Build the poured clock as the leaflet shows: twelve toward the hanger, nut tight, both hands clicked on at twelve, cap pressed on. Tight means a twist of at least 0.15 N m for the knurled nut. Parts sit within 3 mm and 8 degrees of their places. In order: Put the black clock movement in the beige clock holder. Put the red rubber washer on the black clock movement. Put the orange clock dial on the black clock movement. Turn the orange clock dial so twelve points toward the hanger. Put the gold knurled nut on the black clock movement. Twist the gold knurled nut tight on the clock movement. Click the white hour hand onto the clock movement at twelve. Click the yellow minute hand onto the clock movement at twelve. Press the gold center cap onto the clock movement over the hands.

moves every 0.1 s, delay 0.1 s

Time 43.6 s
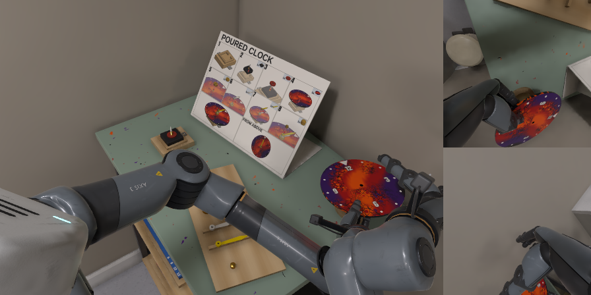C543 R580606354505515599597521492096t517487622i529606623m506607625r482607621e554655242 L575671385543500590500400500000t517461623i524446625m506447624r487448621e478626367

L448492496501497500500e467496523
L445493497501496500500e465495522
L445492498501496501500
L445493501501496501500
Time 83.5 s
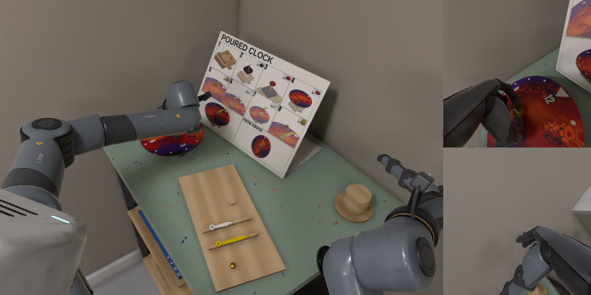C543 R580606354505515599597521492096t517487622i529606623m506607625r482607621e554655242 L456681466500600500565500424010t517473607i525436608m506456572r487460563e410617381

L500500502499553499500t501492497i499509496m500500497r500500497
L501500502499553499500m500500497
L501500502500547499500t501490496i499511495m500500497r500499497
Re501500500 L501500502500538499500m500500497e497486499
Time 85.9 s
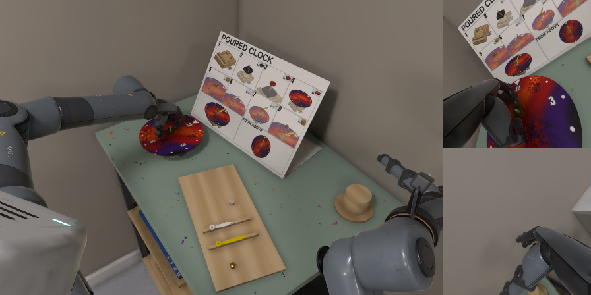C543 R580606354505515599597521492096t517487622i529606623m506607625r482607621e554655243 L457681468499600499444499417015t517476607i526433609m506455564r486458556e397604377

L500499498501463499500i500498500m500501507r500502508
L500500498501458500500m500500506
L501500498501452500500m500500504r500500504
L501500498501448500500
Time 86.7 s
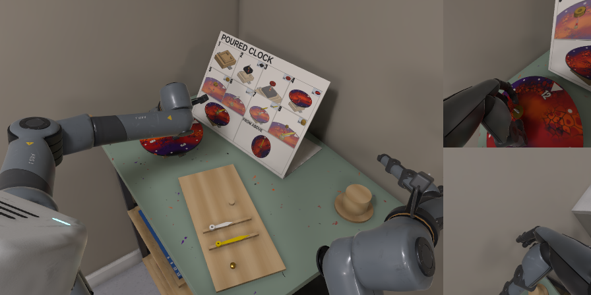C543 R579606354505516599597521492096t517487622i529606623m506607625r482607621e554655243 L456681466501600500561499421018t517478607i526429609m506456574r487460566e411618381

L503500497499465501500
L501500498499479501500
hold
hold
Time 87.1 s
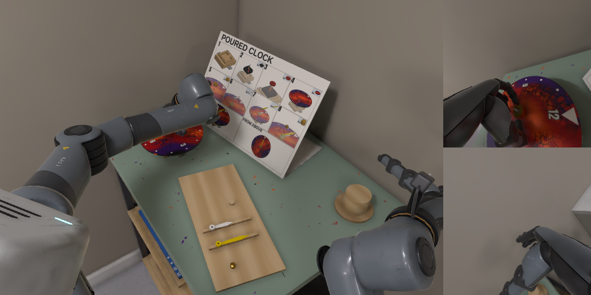C543 R580606354505516599597521492096t517487622i529606623m506607625r482607621e554655243 L457681465500600500596500471018t517478607i526429609m506456575r487460567e429624383

L500500499500500500500
hold
Lt500499500i500501500
Lt500495500i500505500
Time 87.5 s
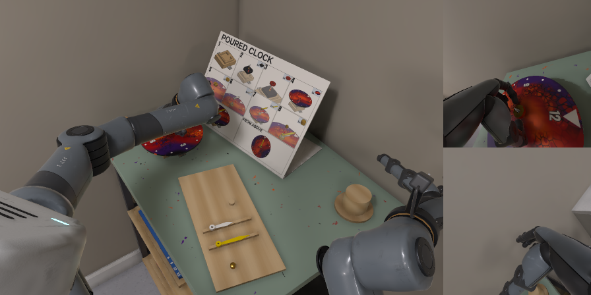C543 R579606354505515599597521492096t517487622i529606623m506607625r482607621e554655243 L457681465500600500596500472018t517478607i526429609m506456575r487460567e429624383

hold
L500499500500501500500i500505500
Li500505500
L500500500500503500500t500499500i500499500
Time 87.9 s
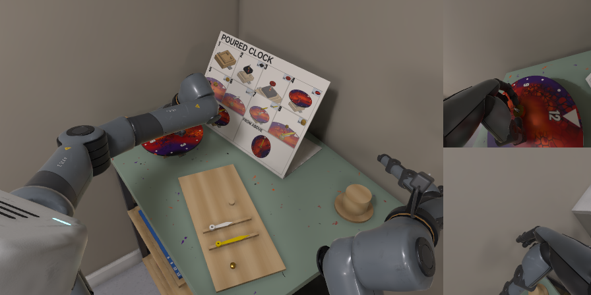C543 R579606354505515599597521492096t517487622i529606623m506607625r482607621e554655243 L457681465500600500596500472012t518473607i526434609m506456575r487460567e429624383

L500500500500507500500t500502500i500501500
L499500501500516500500t500498499i499505498m500500499r500500499
L498501501500528500500t500493498i499510496m500500497r500500497e466491498
L498500501499540499500t501490496i499511494
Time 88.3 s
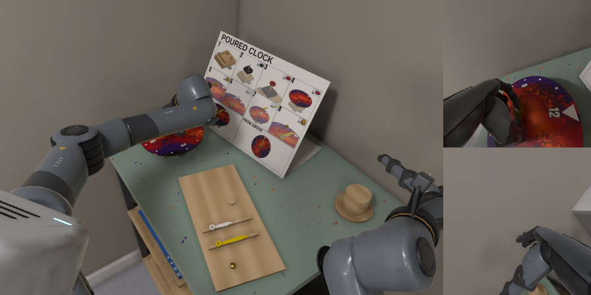C543 R580606354505515599597521492096t517487622i529606623m506607625r482607621e554655243 L457681465500600500593500464012t517473607i526434609m506456575r487460567e424624383

L498500501499548499500i499510495m500500497r500500497
L498501502499551500500t501489496i499511495m500500497r500500497e455473490
L499501502499552500500m500500497r500500497
L500501502499553499500m500500497r500500497
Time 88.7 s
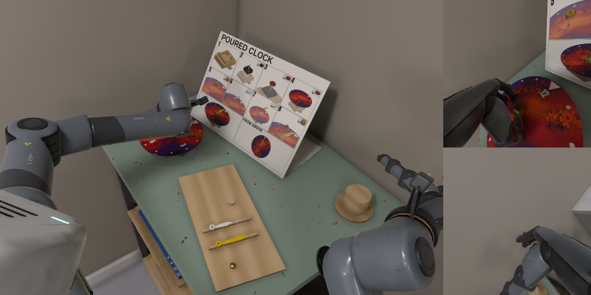C543 R579606354505515599597521492096t517487622i529606623m506607625r482607621e554655242 L456681466499600500547500412010t517473607i525437609m506456571r487460563e406615380

L500501502499553499500t502489496m500500497r500500497
L500501502500546499500
L500501502500538499500m500500497r500499498e497485499
L500501501500533499500
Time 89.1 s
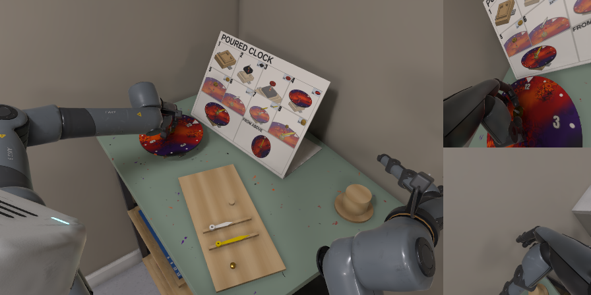C543 R579606354505515599597521492096t517487622i529606623m506607625r482607621e554655242 L457681467499600500474499403009t517472608i525437609m506456567r487460559e396606376

L500501502500531500500
L500501502500531500500m500499498r500499499
L501501502500531500500
L502501502499530500500e514527505
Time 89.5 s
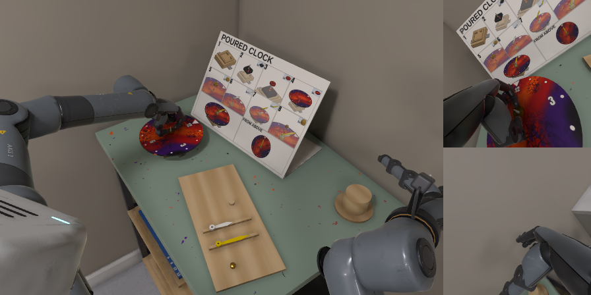C543 R580606354505515599597521492096t517487622i529606623m506607625r482607621e554654242 L458681468499600500432500427009t517472608i525437609m506456565r487459558e398605377

L502501501499529500500
L501502500499526500500
L501502500499516500500
hold
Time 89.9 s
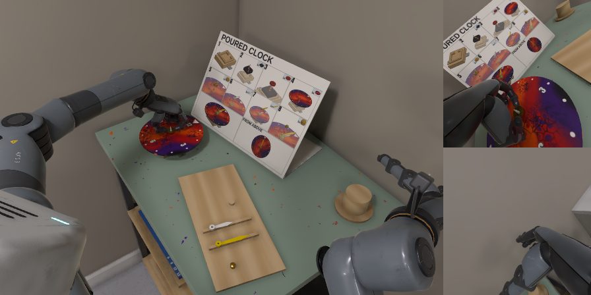C543 R579606354505515599597521492096t517487622i529606623m506607625r482607621e554655243 L458681468500600501408500461010t517472608i525437609m506455564r487458557e405614380

hold
hold
L499501500500497500500t501494498i499506498
L499501500500492500500t500501500i500501500
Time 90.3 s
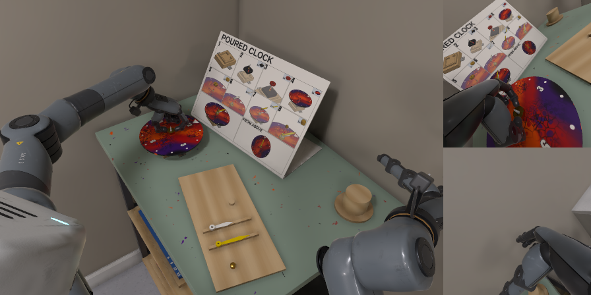C543 R579606354505515599597521492096t517487622i529606623m506607625r482607621e554655243 L458681468500600500406500466010t517472608i525437609m506455564r487458557e407615380

L497501501500480500500i500499500
L496501501500469500500t500502500i500498500
L497501499500466500500t500503500i500497500
L499500498500467500500t500503500i500497500
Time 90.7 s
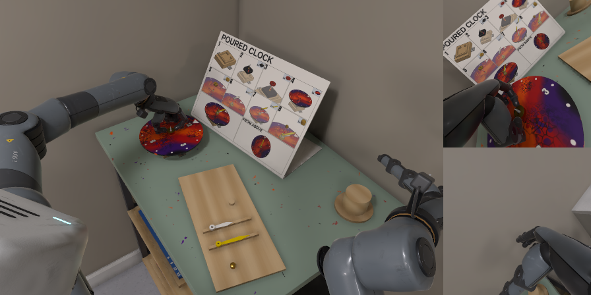C543 R580606354505515599597521492096t517487622i529606623m506607625r482607621e554655242 L457681468499600500419500442012t517473608i526436609m506455564r487458557e400610378

Re500500500 L499500497500468500500t501503500i501494500m500501504r500501503e490490495
Re500500500 L500500497500466499500m500501507r500501505e491505495
L500501498501463499500i500497500m500502507r500501505e495516497
L499500499501461500500m500500506r500501506
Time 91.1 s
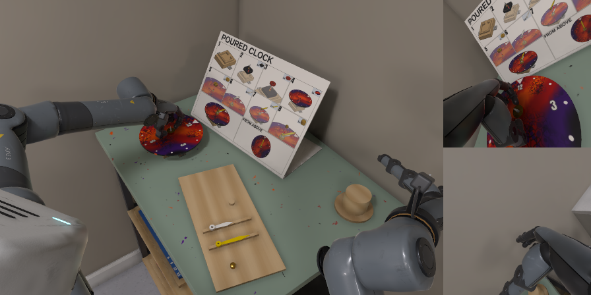C543 R580606354505515599597521492096t517487622i529606623m506607625r482607621e554655243 L457681467499600499456499410018t517477608i526430609m506456567r487459560e396606376

L500499498501456500500i500501500m500500504r500501505
L501499498501450500500m500499503
L501500497501447500500
L501500497500447501500
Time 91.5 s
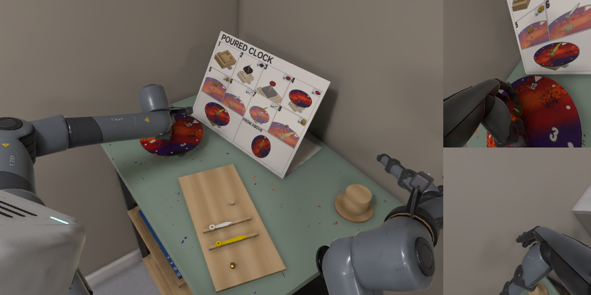C543 R579606354505515599597521492096t517487622i529606623m506607625r482607621e554655243 L456681466501600500520500402018t517478608i526430609m506457574r487460566e399615377

L502500497500447501500m500500501e550523512
L503500497500448501500
L503499497500456501500
L503499497499468501500e544503506
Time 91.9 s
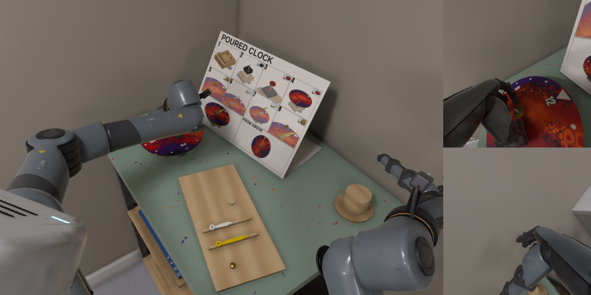C543 R579606354505516599597521492096t517487622i529606623m506607625r482607621e554655243 L456681466501600501578500437018t517478608i526430609m506456575r487460566e418625381

L502499498499482501500
hold
hold
hold
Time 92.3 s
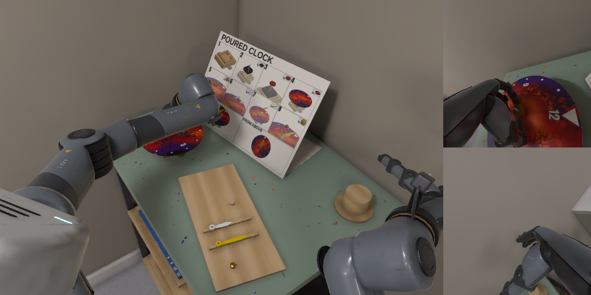C543 R580606354505515599597521492096t517487622i529606623m506607625r482607621e554655243 L457681465500600500596500473018t517477608i526430609m506456575r487460566e430626383

L500500500t500498500i500502500
L500500500500501500500t500495500i500505500
hold
L499500500500501500500i500505500
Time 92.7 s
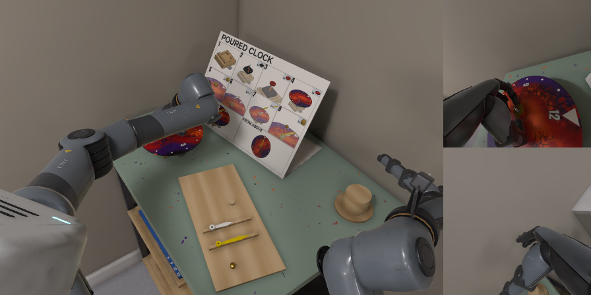C543 R580606354505515599597521492096t517487622i529606623m506607625r482607621e554655243 L457681465500600500596500472017t517477608i526431609m506456575r487460566e430626383

L500500500500504500500t500498500i500500499
L500500500500509500500i500499500
L499500501500520500500t500500499i500504498m500500499
L498500501500531500500t500496498i499509497m500500497r500500497
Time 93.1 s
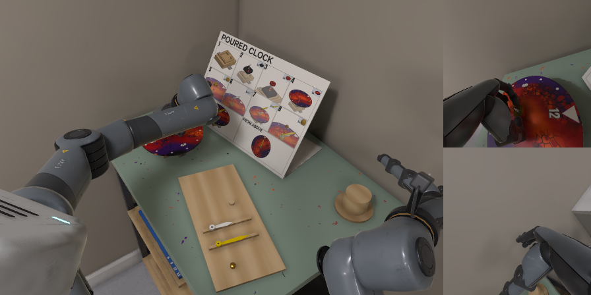C543 R580606354505515599597521492096t517487622i529606623m506607625r482607621e554655243 L457681465500600500594500465011t518472608i526434609m506456575r487460566e427626383

L497500501499542499500t501492496i499512495
L498501502499549499500t501493497i500508497m500500497r500500497
L499501502499552500500t501491497i499509497m500500497r500500497e454474489
L499501502499553500500i499510496m500500497r500500497
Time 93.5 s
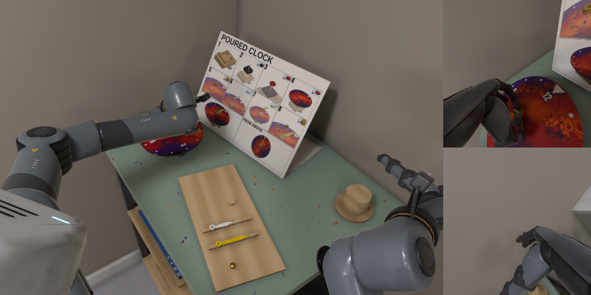C543 R579606354505515599597521492096t517487622i529606623m506607625r482607621e554655242 L456681466500600500559500419010t517473607i525437608m506456572r487460564e409621380

L500502502499553499500t502490496i499511495m500500497r500500497
L500502502499551499500t502489496i499512495m500500497r500500497
L500502502500544499500e491478497
L500502502500536499500m500500497r500499498
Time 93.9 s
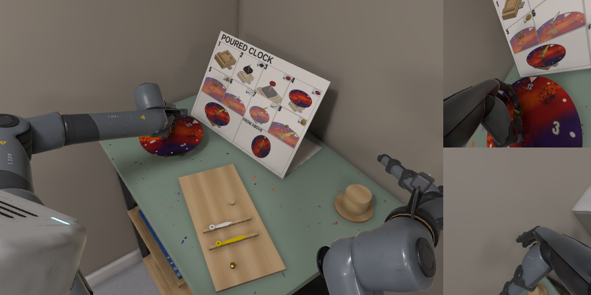C543 R579606354505515599597521492096t517487622i529606623m506607625r482607621e554655242 L457681467499600499485499401009t516472607i525437609m506456568r487460560e396610376

L500502502500532500500
L500502502499531500500
L500502502499532500500m500499498r500499499
L500502502499533500500
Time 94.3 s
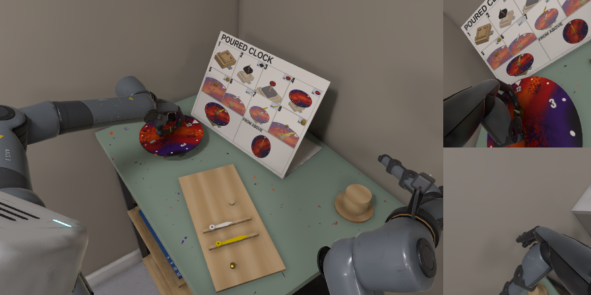C543 R580606354505515599597521492096t517487622i529606623m506607625r482607621e554655243 L457681468499600500438500421009t516472608i525437609m506456565r487459558e397607376

L501502502499531500500
L501502501499529500500t503489495r500499499
L501502501499521499500
L501503501499510499500
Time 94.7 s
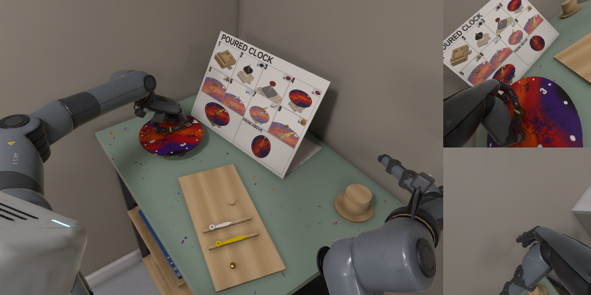C543 R580606354505515599597521492096t517487622i529606623m506607625r482607621e554655243 L458680468499600500412499453010t516472608i525437609m506455564r487458557e404615379

hold
hold
hold
L499502501500497500500t501494498i499506497
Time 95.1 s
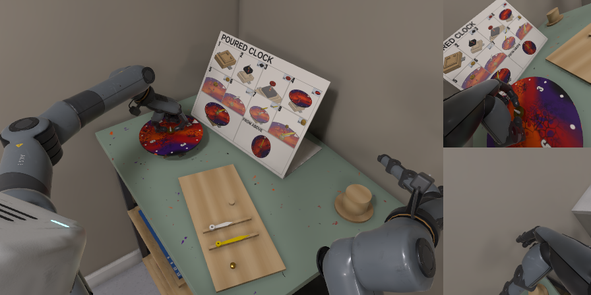C543 R579605354505515599597521492096t517487622i529606623m506607625r482607621e554655243 L458680468500600500406500466010t517472608i525437609m506455564r486457556e407617380

L498502501500492500500t500499500i500501500
L497501501500480501500t500501500i500499500
L496501501499469500500t500502500i500498500
L497502499500466499500t500503500i500497500
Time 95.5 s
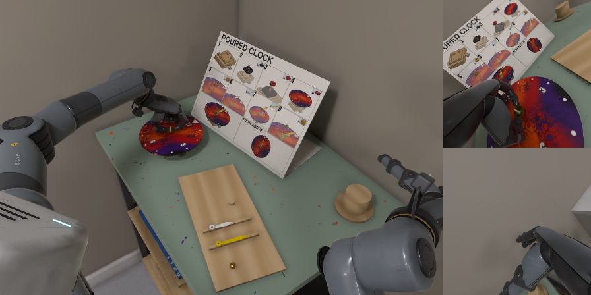C543 R580606354505515599597521492096t517487622i529606623m506607625r482607621e554655243 L458680468499600501412500453010t517472608i525437609m506455564r486457556e403614379

L498501498500467499500t500504500i500497500
L499501497500467499500t501504500i501493500m500501504r500501504
Re499500500 L500501497500466500500i501495500m500501507r500502506e493500496
L501501497500463500500m500502508r500503507e496515497
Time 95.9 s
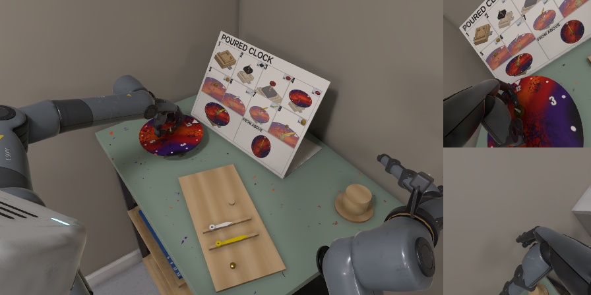C543 R579606354505515599597521492096t517487622i529606623m506607625r482607621e554655243 L457681468499600500440499420015t516476608i526434609m506455564r486457556e396606376

L500500499501459500500m500500506r500501505
L499499499501454500500m500500504r500500504
L500499498501450500500i500501500m500499503
L501500497501447500500r500500502
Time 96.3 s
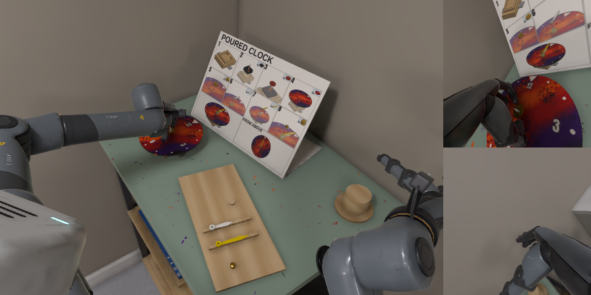C543 R579606354505515599597521492096t517487622i529606623m506607625r482607621e554655243 L456681467500600499502499400019t517478608i526429609m506457573r487460565e397613376

L502500497501446501500
L503500497500446501500e552522512
L503500497499448501500
L503499498500458501500
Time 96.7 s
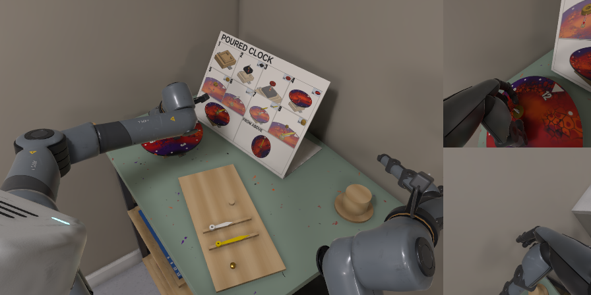C543 R579606354505516599597521492096t517487622i529606623m506607625r482607621e554655243 L456681466501600500573500431019t517478608i526430609m506456575r487460566e413624380

L503500497500470501500
L501499498499483501500e524498502
hold
hold
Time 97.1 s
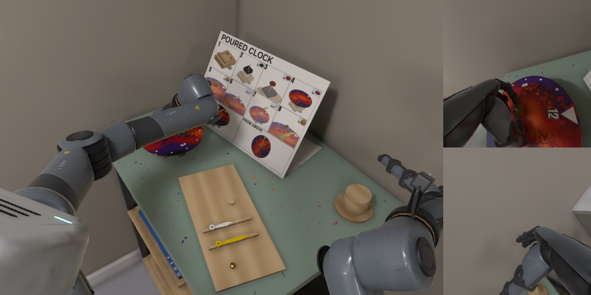C543 R580606354505516599597521492096t517487622i529606623m506607625r482607621e554655243 L457681465500600500596500472019t517478608i526430609m506456575r487460567e430627383

L500500500500500500500
Lt500497500i500503500
Lt500495500i500505500
L500500499500501500500i500505500
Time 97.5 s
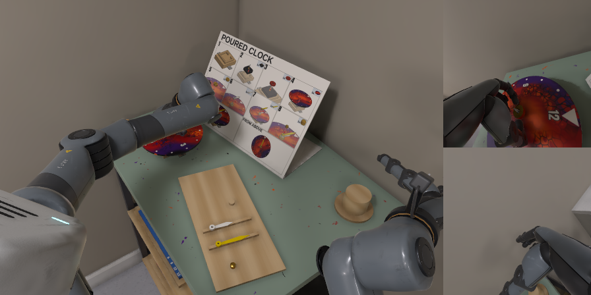C543 R579606354505515599597521492096t517487622i529606623m506607625r482607621e554655243 L457681465500600500596500473018t517478608i526431609m506456575r487460567e430626383

Lt500497500i500505500
L499500500500502500500t500498500i500500499
L500500500500504500500t500498500
L500500500500508500500t500500499i500503499
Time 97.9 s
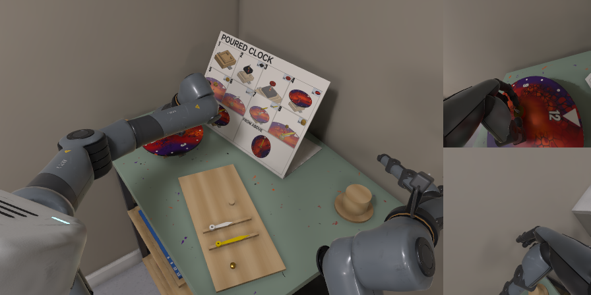C543 R579606354505515599597521492096t517487622i529606623m506607625r482607621e554655243 L457681465500600500596500471011t517473608i526435609m506456575r487460567e429626383

L499500501500520500500t500499499i499506499m500500498r500500498
L498500501500532500500m500500497r500500497
L498500501499542500500t500498499
L498501502499549499500t500497499i499504499m500500497r500500497
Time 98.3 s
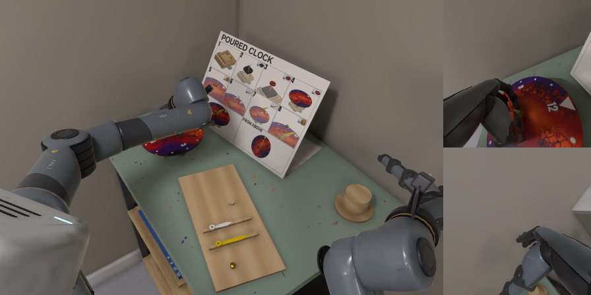C543 R580606354505515599597521492096t517487622i529606623m506607625r482607621e554655243 L457681466500600500584501445010t517473607i525437609m506456573r487460565e419625382

L499501502499552499500m500500497e453474489
L499502502499553499500i500505498m500500497r500499498
L500502503499553499500
L500502502500551499500
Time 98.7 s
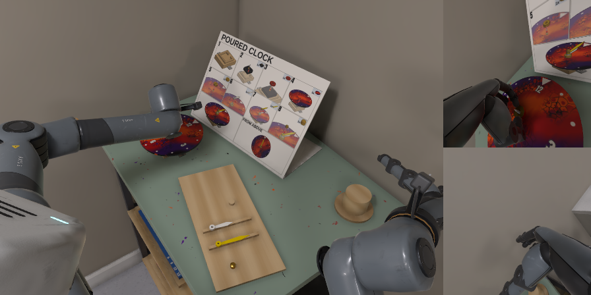C543 R579605354505515599597521492096t517487622i529606623m506607625r482607621e553655242 L456680467500600500523500403009t517472607i525437609m506456570r487460562e400615377

L500502502500544499500t501497499e490478496
L500502502500536500500i500506498
L500502502500532500500t501496499i500507497
L500502502499531500500
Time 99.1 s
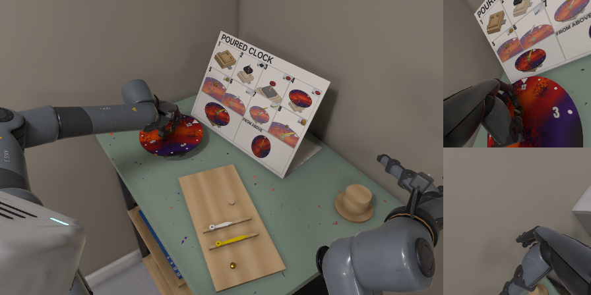C543 R579606354505515599597521492096t517487622i529606623m506607625r482607621e554655243 L457681467500600500464500407009t517472607i525437609m506456569r487459561e396607376

L501502502499532500500
L501502502500533500500t500495498i499508497m500500499r500500499
L501502502500532500500
L501502502500529500500t500494498i499509496m500500498r500499498
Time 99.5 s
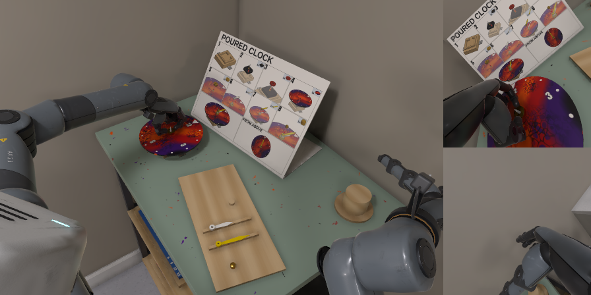C543 R580605354505515599597521492096t517487622i529606623m506607625r482607621e554655243 L458680468499600500421500439009t518472607i525437609m506456569r487459561e399611378

L501502500499521500500
L501502500499510500500t501492497i499510495
hold
Lt501491497i499511495m500500498r500500499
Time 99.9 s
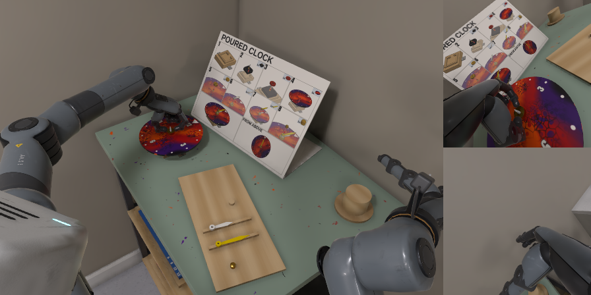C543 R580606354505515599597521492096t517487622i529606623m506607625r482607621e554655243 L458680468500600500406500465009t517472607i525437609m506456567r487458559e407617380

hold
L499502500500499500500t501495498i500506497m500500499
L498502500500496500500t501500500i500500499m500500501r500500501
L497502501500487501500t500501500i500499500r500500501
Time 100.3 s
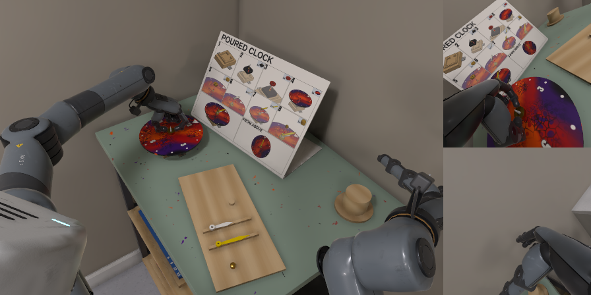C543 R580606354505515599597521492096t517487622i529606623m506607625r482607621e554655243 L458680468500600500406500465009t517472608i525437609m506456565r487458558e407617380

L497501501500474501500t500502500i500498500
L496501500500466500500t500503500i500497500m500500501
L497501498500465500500t500504500i500497500
L499500498500467500500t500504500i500493500m500500503r500501503
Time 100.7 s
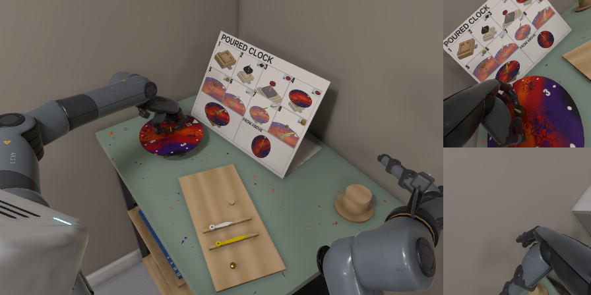C543 R580606354505515599597521492096t517487622i529606623m506607625r482607621e554655243 L457681468499600500422499437012t517474607i526435609m506456566r487458559e399611377

L500500498501467499500m500500505r500501505
L500501497501465499500i500497500m500500506r500501505e493508496
L500500497501462499500m500500505r500501504
L499500498500457500500
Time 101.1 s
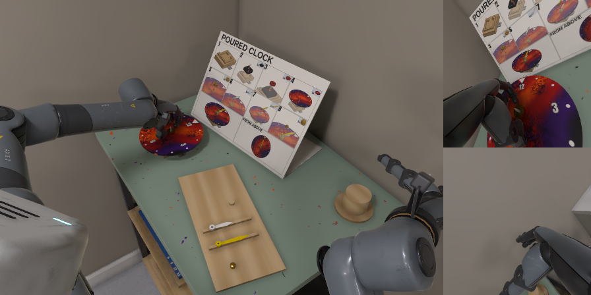C543 R580606354505515599597521492096t517487622i529606623m506607625r482607621e554655243 L457681467500600499462499407019t517478607i526429609m506456571r487459564e395608375

L500499499500452500500m500500502
L501500498501448501500r500500501
L502500497501446501500
L502499497500446501500
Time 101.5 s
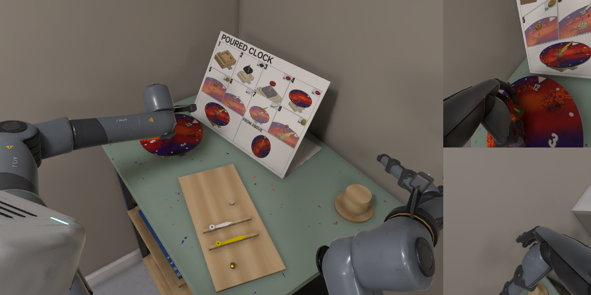C543 R579606354505515599597521492096t517487622i529606623m506607625r482607621e554655243 L456681467500600500531500405019t517478607i526429609m506456575r487460566e401617377

L502500497500447501500e554518511
L503500496500453501500
L503499497500463501500
L502500498499476501500
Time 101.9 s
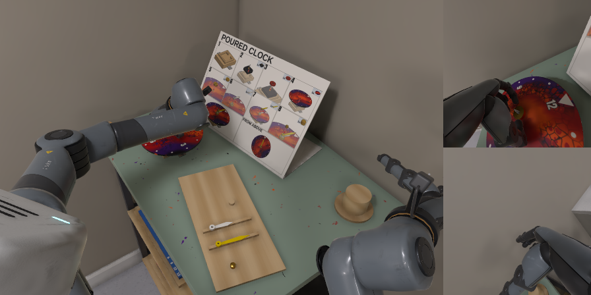C543 R580606354505516599597521492096t517487622i529606623m506607625r482607621e554655243 L457681466501600501588500452019t517478607i526429609m506456575r487460567e421626382

L501500499499489501500
hold
L500500499500500500500
hold
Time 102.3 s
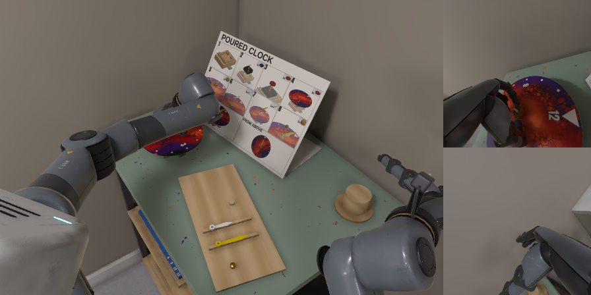C543 R580606354505515599597521492096t517487622i529606623m506607625r482607621e554655243 L457681465500600500596500473019t517478607i526429609m506456575r487460567e431627383

hold
Lt501495500i500505500
L499500500500501500500
Li499505500
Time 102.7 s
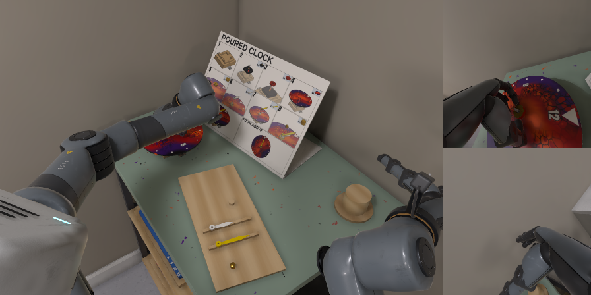C543 R580606354505515599597521492096t517487622i529606623m506607625r482607621e554655243 L457681465500600500596500472016t517476607i526432609m506456575r487460567e431627382

L499499500500502500500t500498500i500505500
L500499500500504500500i500505500
L500500500500508500500t500498500i500501500
L499501500500519500500t500500499i500502498e474494500
